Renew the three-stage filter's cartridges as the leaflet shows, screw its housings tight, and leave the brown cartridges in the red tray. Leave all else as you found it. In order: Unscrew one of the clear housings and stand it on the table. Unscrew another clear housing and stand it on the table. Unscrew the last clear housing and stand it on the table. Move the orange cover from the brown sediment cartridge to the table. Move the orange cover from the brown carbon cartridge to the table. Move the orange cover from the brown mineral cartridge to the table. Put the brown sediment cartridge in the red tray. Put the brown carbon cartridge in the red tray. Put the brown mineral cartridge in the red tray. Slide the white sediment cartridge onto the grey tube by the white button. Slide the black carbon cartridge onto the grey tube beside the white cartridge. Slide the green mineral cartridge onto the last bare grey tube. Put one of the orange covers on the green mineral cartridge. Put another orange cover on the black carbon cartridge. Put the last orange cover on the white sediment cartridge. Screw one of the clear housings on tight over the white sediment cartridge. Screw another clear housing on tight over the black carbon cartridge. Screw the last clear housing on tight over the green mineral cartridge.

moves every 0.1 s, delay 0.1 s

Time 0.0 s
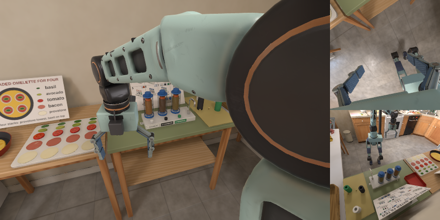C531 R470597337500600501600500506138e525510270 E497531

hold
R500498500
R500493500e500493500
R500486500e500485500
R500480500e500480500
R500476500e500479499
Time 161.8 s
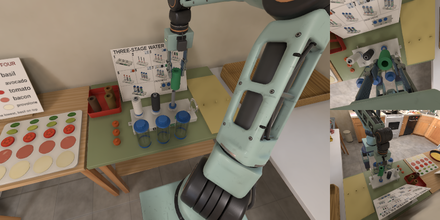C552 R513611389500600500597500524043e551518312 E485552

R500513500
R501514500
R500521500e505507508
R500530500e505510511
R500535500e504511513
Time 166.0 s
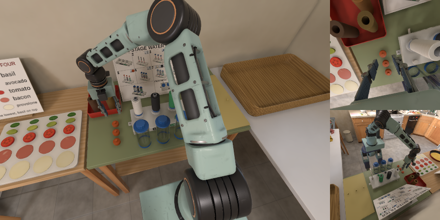C552 R435653365500600500597500524052e505540336 E485552

R498524500e494512506
R500509500
R501502500
hold
hold
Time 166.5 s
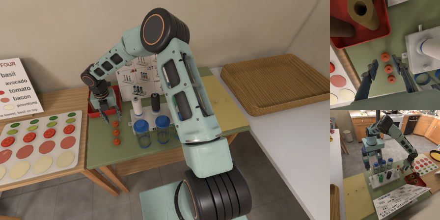C552 R433665365500600500597500524052e502546339 E485552

hold
R500500500
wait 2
R500509500
R500518500
R500521500
R500519500
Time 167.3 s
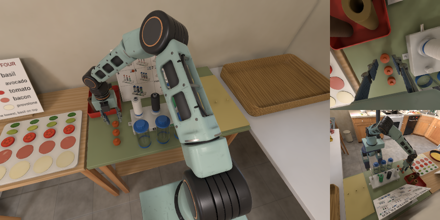C552 R434669365500600500597500524052e501548340 E485552

R500511500
R500503500
hold
R500500500500500500473
hold
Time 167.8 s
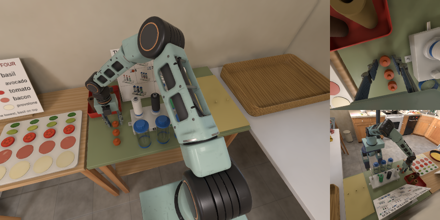C552 R434674365500600500597500524052e499551341 E485552

hold
hold
hold
hold
hold
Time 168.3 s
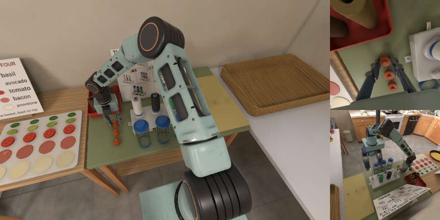C552 R434674365500600500597500524035e499551341 E485552

hold
R500489500
R500476500
R501462500e511481493
R503454501e514478491
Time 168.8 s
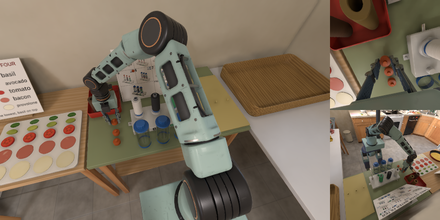C552 R434667365499600500597501524035e500547340 E485552

R508450503e517475488
R513449504e519475487
R518451506e521476487
R521452507e522477486
R525455509e523479486
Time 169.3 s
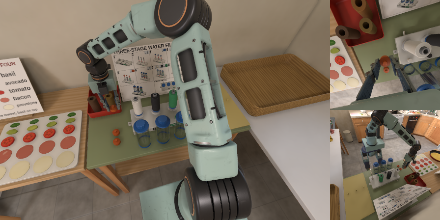C552 R440640367499600501597501524035e511533333 E485552

R530460511e523482486
R538472514e526485488
R545485516e528489491
R549491517e529492492
R550493517e527494491
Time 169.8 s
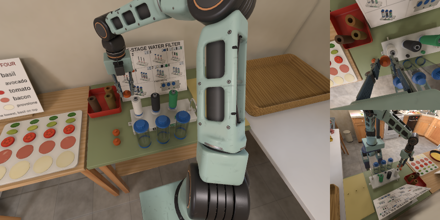C552 R458624373499600500597501524035e525523325 E485552

R550493517e525495491
R550493517e524496492
R550493517e523497492
R549493517e522498492
R543493516e518499494
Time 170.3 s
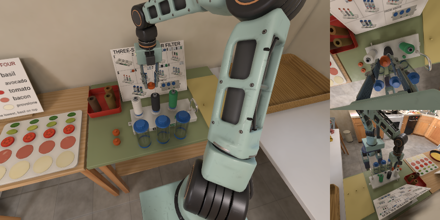C552 R488620383499600500597501524035e540520320 E485552

R535494513e514500496
R522497508
R510499503
hold
R500500500
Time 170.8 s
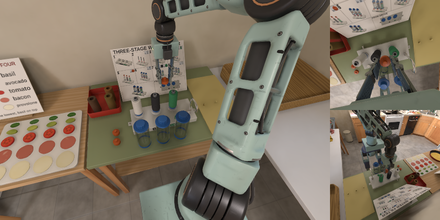C552 R502618388500600500597500524035e547520318 E485552

hold
hold
hold
R511506501
R521512501
R525519500
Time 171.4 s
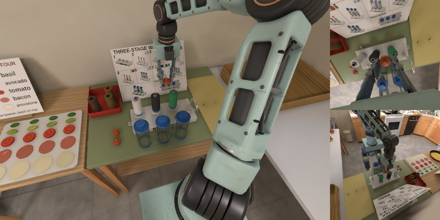C552 R505619388500600500597500524035e548520318 E485552

R523524500
R514522500
R505518500
R500514500
R499513500
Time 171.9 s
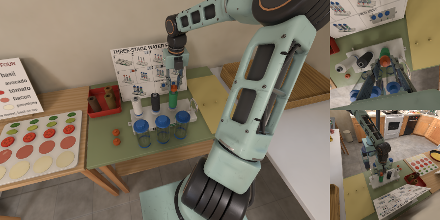C552 R513630388500600500597500524035e552523319 E485552

R500512500e503506505
R501510500e504505505
R501506500
hold
hold
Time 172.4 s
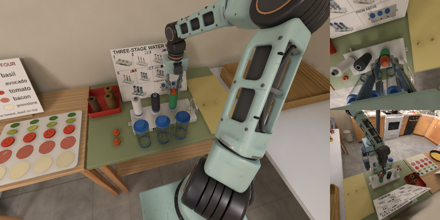C552 R512636388500600500597500524035e553525322 E485552

R500500500500500500514
hold
hold
hold
hold
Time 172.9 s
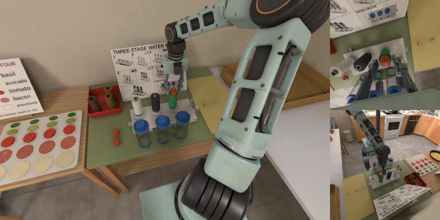C552 R513636388500600500597500524049e553525321 E485552

hold
R499487500
R497474499
R486469493500500500503
R473472487
R462485481e484491494
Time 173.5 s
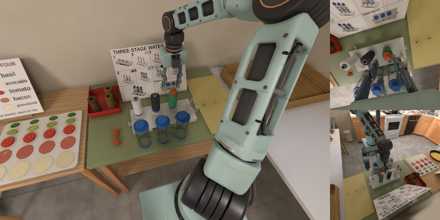C552 R508625387500600500597500524052e551521317 E485552

R455496478e482495499
R453502477e480496501
R453503477e479497503
R454504477e479499504
R453504477e478501505
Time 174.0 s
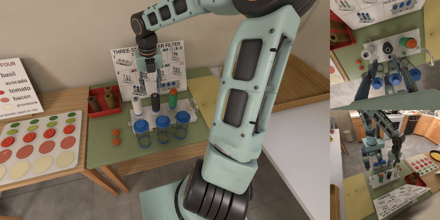C552 R483623374500600500597500524052e540518316 E485552

R453504477e477502506
R454504477e476503507
R455506478e476504508
R456510478e475507509
R462523481e475512513
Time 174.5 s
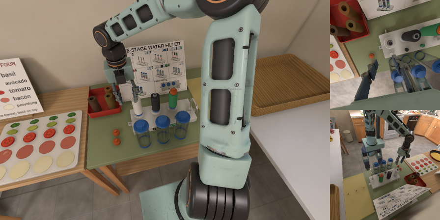C552 R458626362500600500597500524052e527519320 E485552

R469536485e475516517
R474542487e475519518
R475544487e474521517
R477544488e473522515
R480544490e474523514
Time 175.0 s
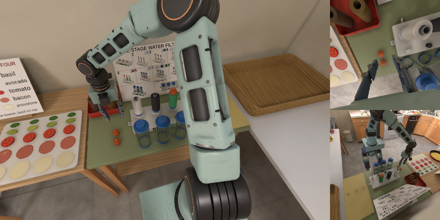C552 R441647354500600500597500524052e512528329 E485552

R488541494e480522513
R496536498
R500522501
R500510500
R500502500
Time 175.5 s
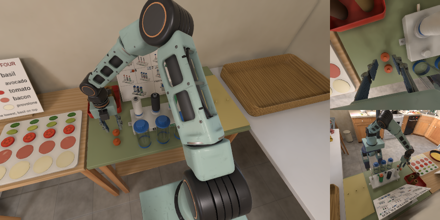C552 R437665352500600500597500524052e502539335 E485552

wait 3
R500500500
hold
hold
R500509500
R500518500
R500521500
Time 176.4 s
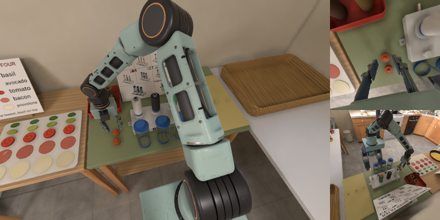C552 R437667352500600500597500524052e502540335 E485552

R500519501
R500511500
hold
hold
R500500500500501499472
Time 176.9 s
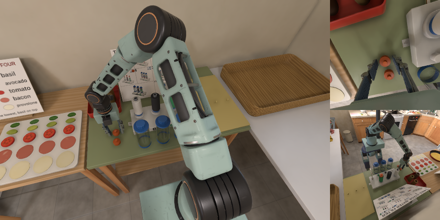C552 R437675352500600500597500524052e499544337 E485552

hold
R500500500500500500500
hold
hold
hold
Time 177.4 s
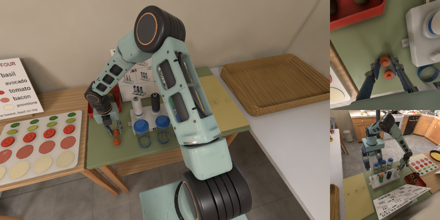C552 R437675352500600500597500524036e499544337 E485552

hold
hold
R500489500
R500475500e510488495
R500461500e515481492
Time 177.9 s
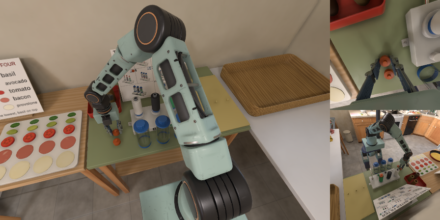C552 R437673352500600500597500524035e499543336 E485552

R502452502e518476488
R508450506e521475486
R515450511e525477486
R520453514e526479487
R522454517e526481487
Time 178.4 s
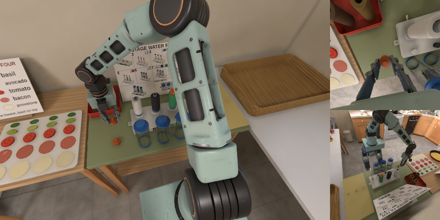C552 R440648354500600501597500524035e510530330 E485552

R524457519e524484487
R527460521e524486487
R533469525e524490491
R539480529e524495495
R542486532e523498497
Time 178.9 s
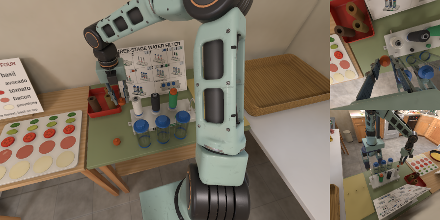C552 R455625365500600500597500524035e524521322 E485552

R542487532e522500498
R537488528
R531491523
R519495514
R508498506
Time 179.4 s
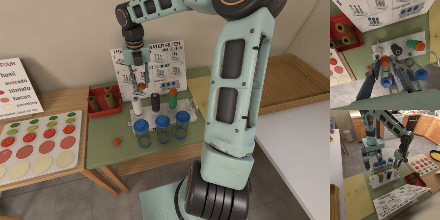C552 R475618380500600500597500524035e535521321 E485552

hold
hold
R500500500
hold
hold
R511506501
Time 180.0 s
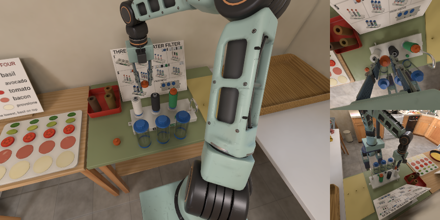C552 R478618382500600500597500524035e536521321 E485552

R521513501
R525519501
R522523500
R513522500e510506505
R505518500500500500500
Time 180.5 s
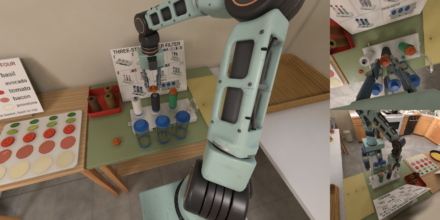C552 R489627382500600500597500524035e540521321 E485552

R501515500
R500513500
R500512500
R500511499
R500506499
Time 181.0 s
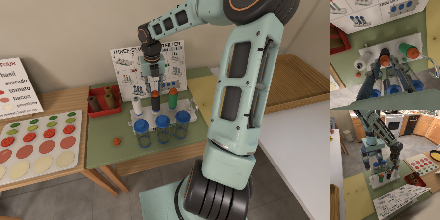C552 R489634382500600500597500524035e541524324 E485552

hold
hold
R500500500500500500514
hold
hold
hold
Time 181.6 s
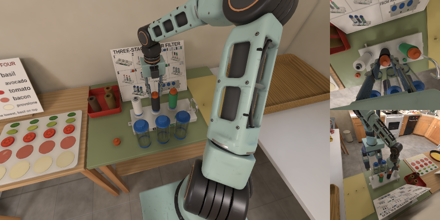C552 R489635382500600500597500524037e541524325 E485552

hold
hold
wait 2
R500486500500500500503
R498473499
R488469489
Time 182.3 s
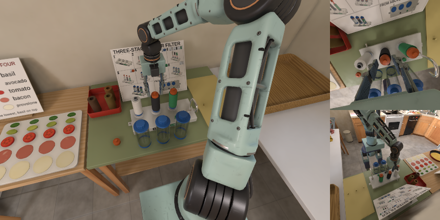C552 R489631382500600500597500524052e541523323 E485552

R476473479
R467485470e487489488
R463498466e485493493
R462505465e482495496
R462509465e481497499
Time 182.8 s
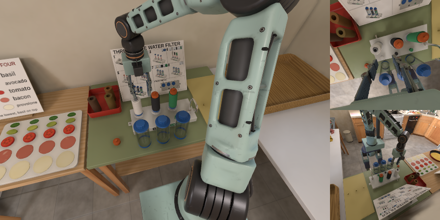C552 R475623370500600500597500524052e535517316 E485552

R462515466e479501503
R464521468e478504506
R469529472e478508510
R472535473e476511514
R472537474e474514515
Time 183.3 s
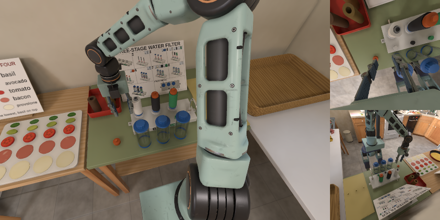C552 R454634351501600500597499524052e523518319 E485552

R472538475
R476539478
R480542480
R487541488
R495536495e483519512
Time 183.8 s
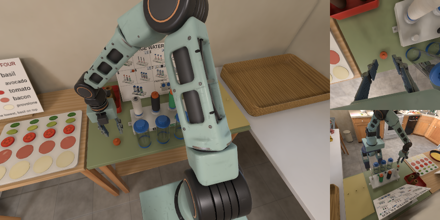C552 R441657339501600500597499524052e507527326 E485552

R499523499
R500509500
hold
hold
hold
R500500500
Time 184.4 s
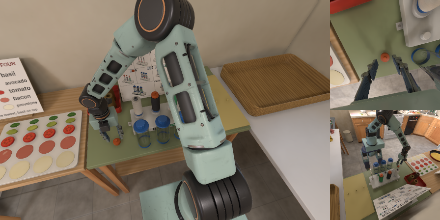C552 R440665338500600500597500524052e501533330 E485552

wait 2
R500509500
R500518500
R500520500
R500518500
R500511500
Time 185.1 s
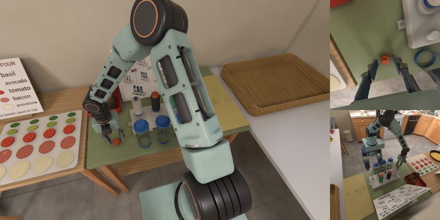C552 R440672338500600500597500524052e499536331 E485552

hold
hold
R500500500500500500472
R500500500
hold
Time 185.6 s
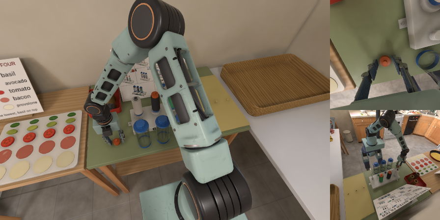C552 R440674338500600500597500524047e497538332 E485552

hold
hold
hold
hold
hold
R500489500
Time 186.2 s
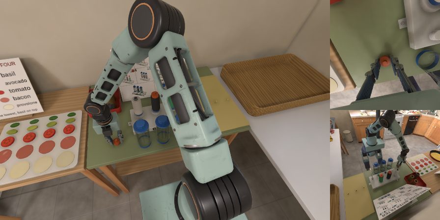C552 R440674338500600500597500524035e497538332 E485552

R500476500
R501462501e518481491
R501453503e523478489
R504452512e524480489
R507454521e525484491
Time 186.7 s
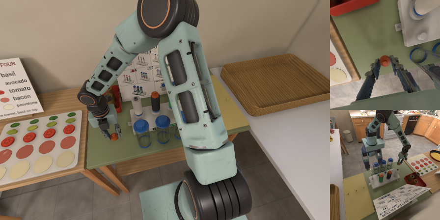C552 R441659339500600500597500524035e504529328 E485552

R511458529e524489494
R512460534e522492496
R513461536e519494497
R513462537e516496498
R514465538e513499501
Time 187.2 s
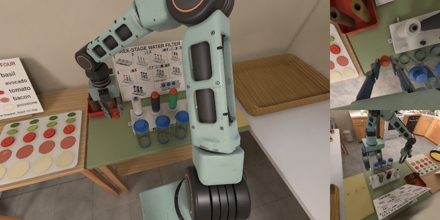C552 R446635354500600500597500524035e517523324 E485552

R515467540e511501503
R514473538e508503505
R512479532e505505505
R508488520
R503495509
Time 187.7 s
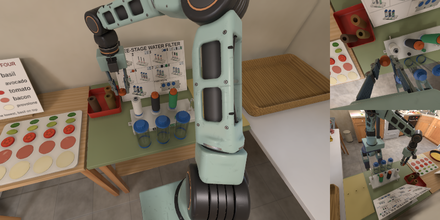C552 R454619374500600499597500524035e523523325 E485552

hold
hold
hold
hold
hold
R510506500
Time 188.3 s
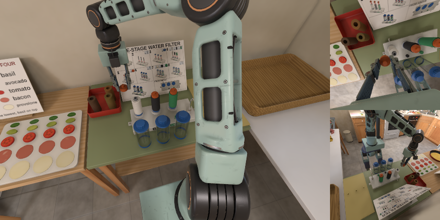C552 R455617376500600500597500524035e523524326 E485552

R521512501
R525518502
R523523501
R513523500
R505518500
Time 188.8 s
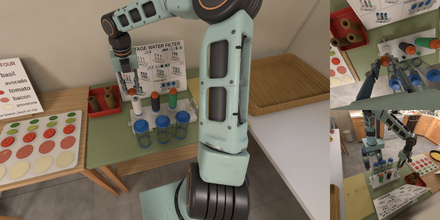C552 R464625376500600500597500524035e528523325 E485552

R501515500
R500513500e501505506
R500511500e502505506
R500510500
R500507500
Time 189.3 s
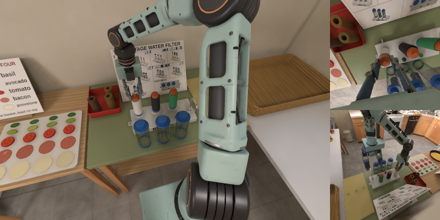C552 R466634376500600500597500524035e528526328 E485552

hold
hold
R500501500500500500514
hold
hold
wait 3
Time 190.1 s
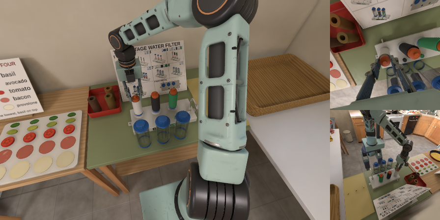C552 R466635376500600500597500524036e528527329 E485552

hold
hold
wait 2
R500488500
R500477500500497500504
R500475498500481500500
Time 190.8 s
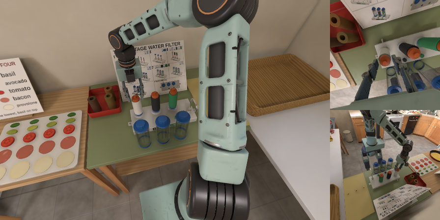C552 R466634376500600500597500524049e529526328 E485552

R501480495500464500500
R503484492500454500500e517501499
R504487487500449500500e520503501
R505493484499448500500e519503501
R505497482499448500500e518504501
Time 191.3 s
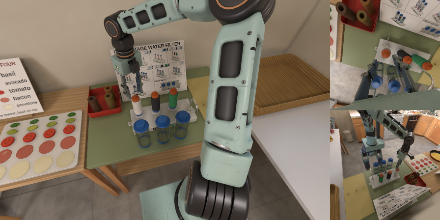C552 R467623373500600501561499579053e535524326 E485552

R504500481500448500500e519506502
R505500480500448500500e519508504
R505500481499449500500e519510505
R505500481499448500500e518512506
R505501481499448500500e518514507
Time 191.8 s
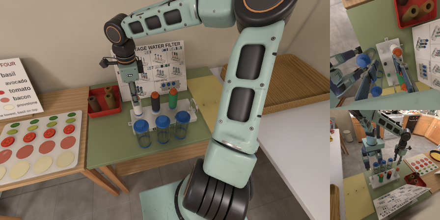C552 R469622363500600501476499597053e546528327 E485552

R505501481500449500500e517515508
R505501481500448500500e517517509
R505501481499448500500e515518509
R505501481499448499500e514519509
R505501481500449499500e512520510
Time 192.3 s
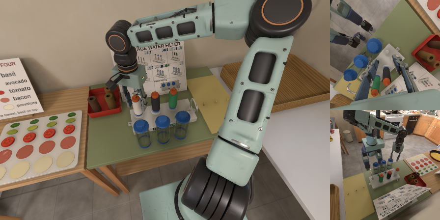C552 R472623352500600500403500523053e556536331 E485552

R505501481500448500500
R505502481499448500500
R505505482499449499500
R504507484500452500500e506524511
R503506490499470500500
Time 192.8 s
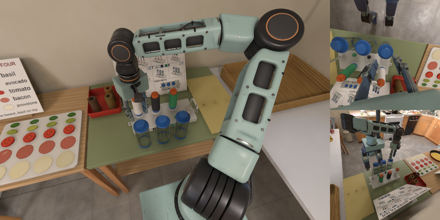C552 R475624341500600501427500431053e562547335 E485552

R501504496
hold
R500501500
R501500500500500500500
hold
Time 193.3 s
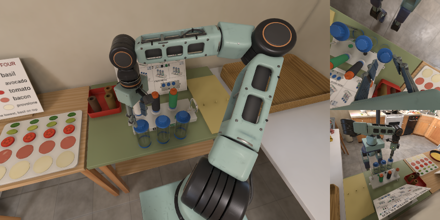C552 R475626338500600500448500415053e563551338 E485552

hold
hold
R500510500
R500519500
R500521500
